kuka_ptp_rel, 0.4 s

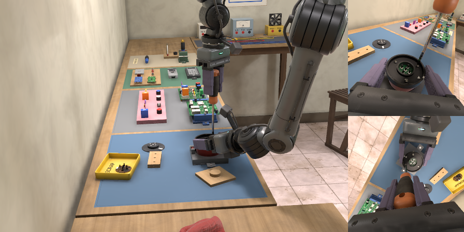R joints 87 -3 -131 100 -51 -10 -123, 328 6 204, 2 -1 -100, 72 70 1, 33. L joints 28 25 -116 58 43 21 -124, 343 37 57, 43 -85 -31, -89 -45 0, 81. Torso joints 669. Base. Camera 505 1181 544, -5 -94 -33, -100 6 -4

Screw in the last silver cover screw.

R: PTP_REL {A1 -1.19, A2 0.18, A3 0.08, A4 -0.89, A5 -0.16, A6 -0.52, A7 -0.62}
R: GRIP(19.5)
L: PTP_REL {A1 0.00, A2 0.01, A3 -0.01, A4 0.05, A5 0.00, A6 -0.02, A7 -0.02}
L: GRIP(71.9)
